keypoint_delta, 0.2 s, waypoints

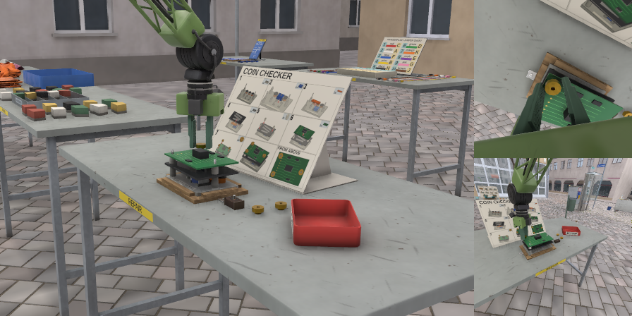R -90 314 1380, 0 100 0, 96 0 -27, 32. Base. Camera 1245, 0 24 97, 100 0 0

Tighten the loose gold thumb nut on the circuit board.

R500499500498501464502501536 B500500500
